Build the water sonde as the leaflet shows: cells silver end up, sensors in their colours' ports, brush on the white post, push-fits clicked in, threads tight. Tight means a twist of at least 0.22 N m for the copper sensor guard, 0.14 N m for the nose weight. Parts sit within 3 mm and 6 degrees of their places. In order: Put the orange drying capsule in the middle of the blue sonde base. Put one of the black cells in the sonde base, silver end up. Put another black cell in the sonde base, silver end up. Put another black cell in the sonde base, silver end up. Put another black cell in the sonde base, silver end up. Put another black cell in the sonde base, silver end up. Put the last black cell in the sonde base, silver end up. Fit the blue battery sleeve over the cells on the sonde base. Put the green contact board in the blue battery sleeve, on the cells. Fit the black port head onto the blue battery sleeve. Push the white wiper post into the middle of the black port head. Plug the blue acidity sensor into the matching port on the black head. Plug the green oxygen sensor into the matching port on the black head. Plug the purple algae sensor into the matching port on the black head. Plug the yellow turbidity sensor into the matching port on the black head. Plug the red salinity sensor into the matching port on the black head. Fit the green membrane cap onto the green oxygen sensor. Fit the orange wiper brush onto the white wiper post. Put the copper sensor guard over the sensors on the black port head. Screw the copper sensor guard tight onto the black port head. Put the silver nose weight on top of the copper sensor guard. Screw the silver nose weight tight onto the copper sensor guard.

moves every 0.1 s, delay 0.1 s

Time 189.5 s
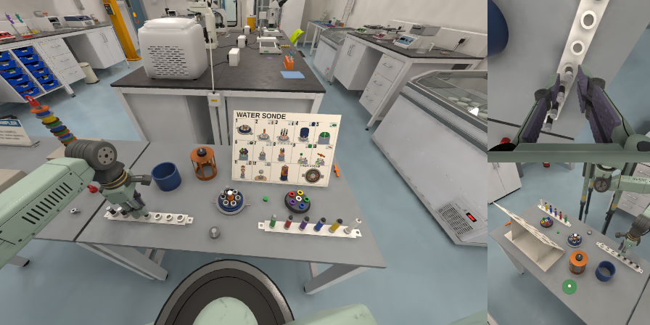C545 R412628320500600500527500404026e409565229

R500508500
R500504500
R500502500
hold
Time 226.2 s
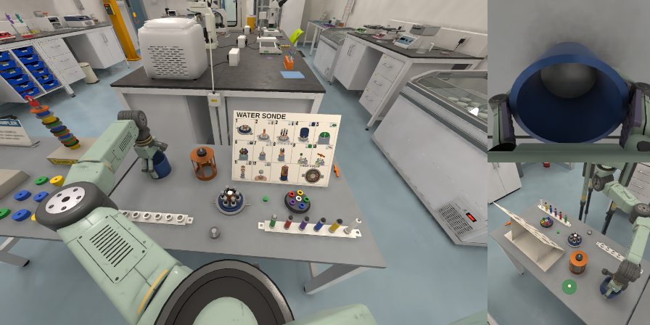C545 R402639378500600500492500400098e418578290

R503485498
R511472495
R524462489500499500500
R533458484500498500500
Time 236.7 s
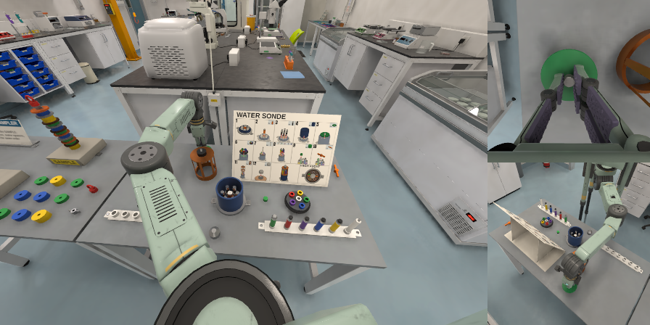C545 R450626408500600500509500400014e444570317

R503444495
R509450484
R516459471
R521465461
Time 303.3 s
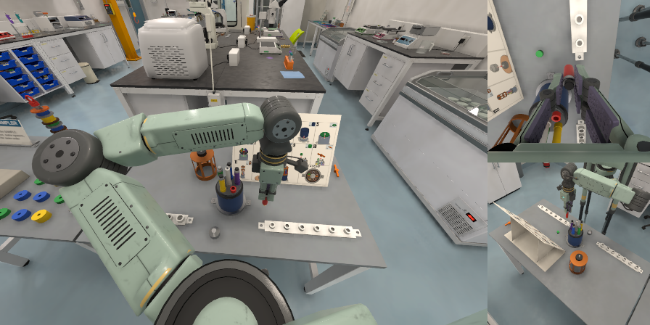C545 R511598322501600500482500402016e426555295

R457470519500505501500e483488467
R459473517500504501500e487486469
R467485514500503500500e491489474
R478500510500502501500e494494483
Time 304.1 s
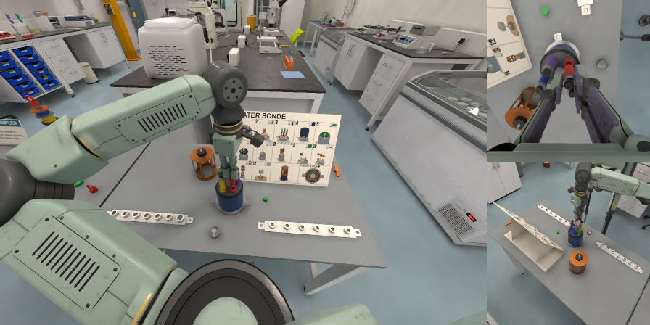C545 R492594330500600500475500403016e419551281

hold
R500500500
R500501500
R500504500
R500507500
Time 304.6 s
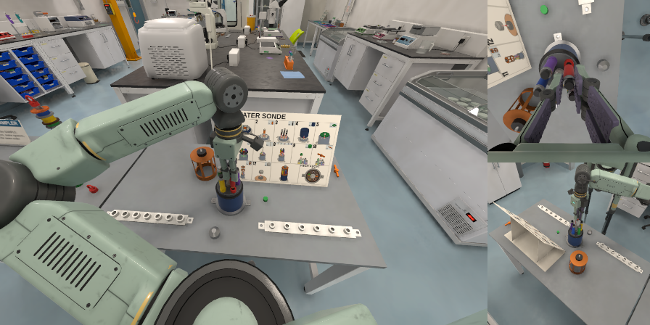C545 R492594330500600500475500403016e418552281

R500507500
R500506500
R500507500
R500508500
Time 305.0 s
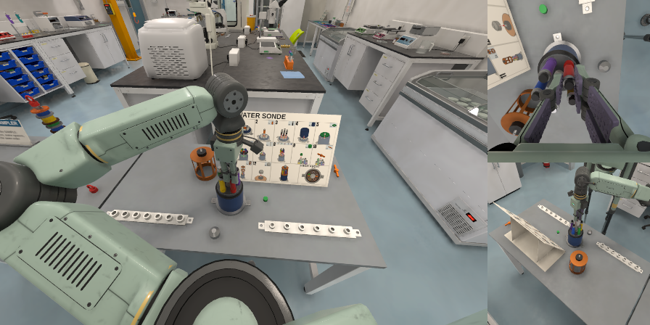C545 R492597330500600500475500403016e418553281

R500509500
R500509500
R500511500
R500512500
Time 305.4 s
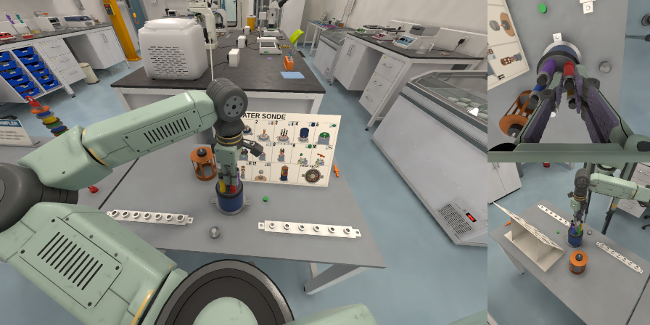C545 R492599330500600501475501403016e418554281

R500512500
R500511500
R500505500
R500500500
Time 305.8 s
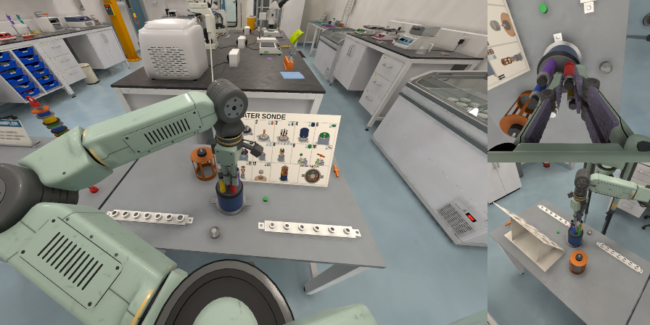C545 R492599330500600501475501403016e418554281

R500499500
R500498500
hold
R500498500499500500500
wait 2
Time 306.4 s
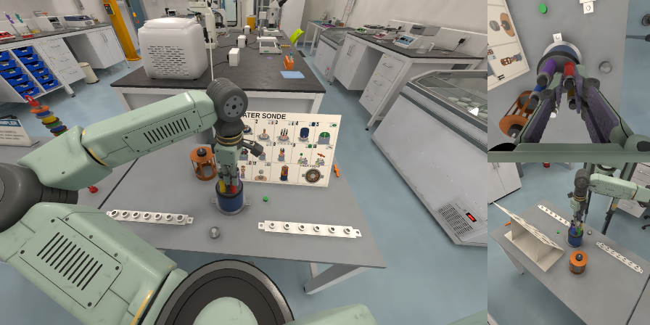C545 R492599330500600500475500403016e418554281

R500497500
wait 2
R500497500500500500510
R500497500500500500506
hold
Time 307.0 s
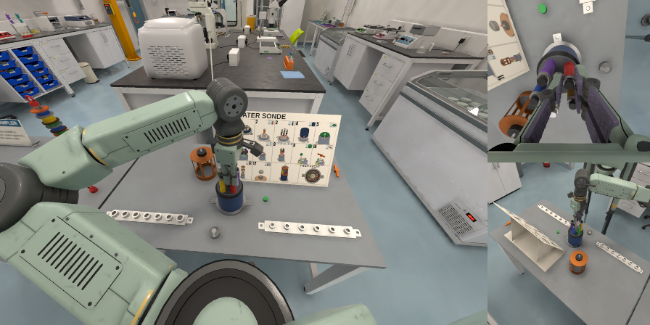C545 R492598330500600500475500403022e418554281

hold
R500495500
R500484499
R504475501500504500500
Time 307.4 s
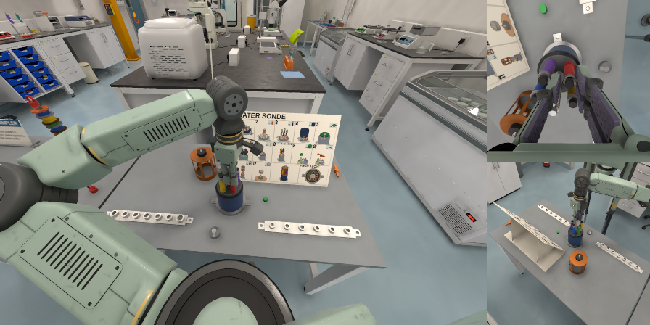C545 R492597330500600500475500403022e418552281

R512472503500509500500
R520477506499514500500
R525484507500517500500
R527494508500520500512
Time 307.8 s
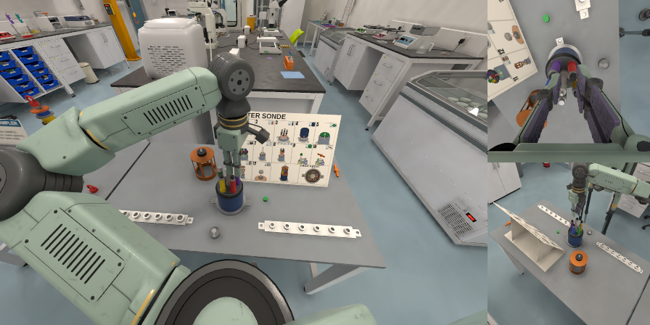C545 R498586331500600500461500408022e424548288

R527503508500520500500
R526518507500519500500
R523536506500516500500
R520550506500514500500
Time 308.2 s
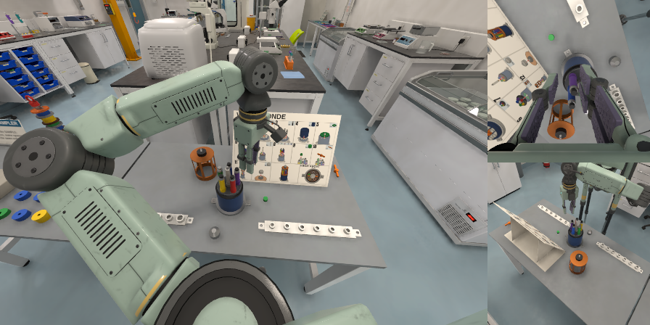C545 R510592335499600500436499423034e430552299

R519554506500513499500
R518554505501513499500
R518555505501514499500
R518555505501513500500
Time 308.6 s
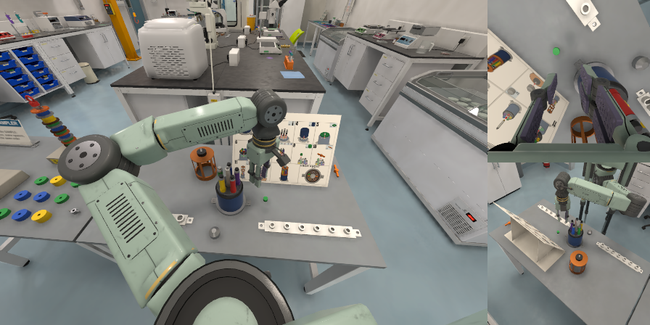C545 R517615337500600500422500437034e433564307

R518554505500512500500
R514545504501510499500
R508535502501507499500
R503520501
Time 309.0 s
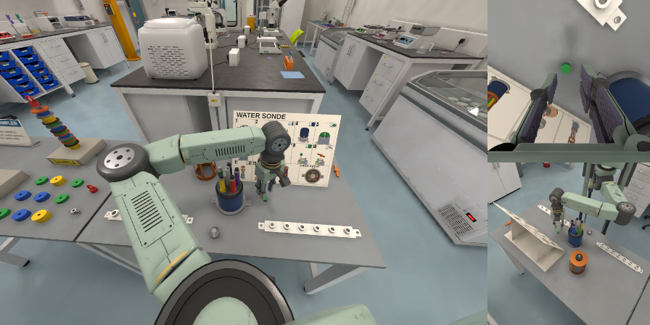C545 R523634338500600500414500449034e437573312

R501508500
hold
hold
R499505500
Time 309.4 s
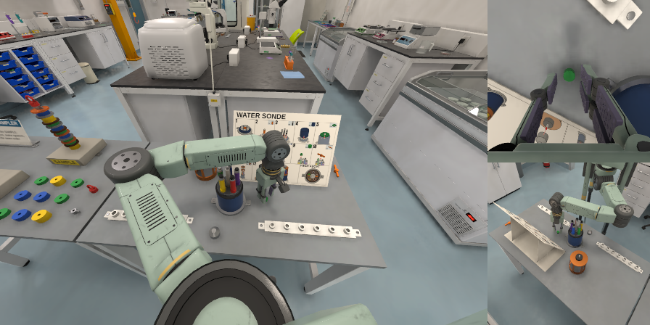C545 R524636339500600500414500449034e437574312

R499510500
R499511500
R500509500
R500507500
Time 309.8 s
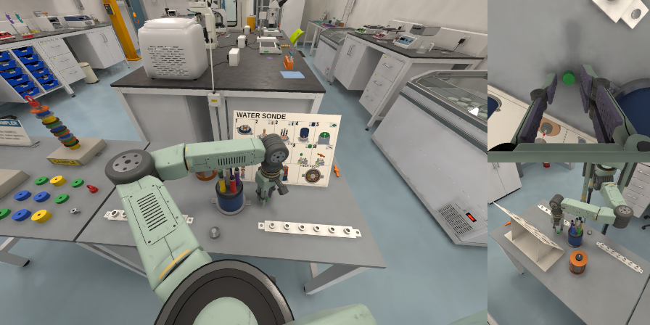C545 R523641339500600500414500449034e437576312

R500504500
R500502500
hold
R500500500500500500466
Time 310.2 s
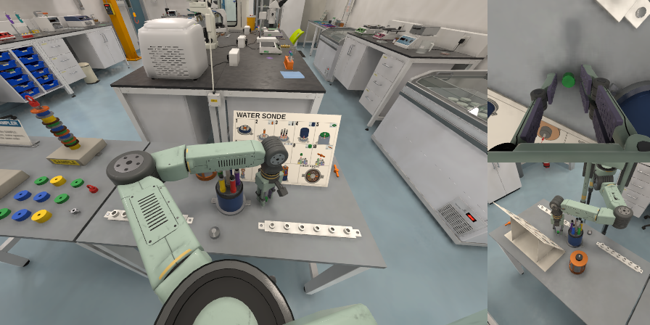C545 R523642339500600500414500449034e437577312

hold
hold
hold
hold
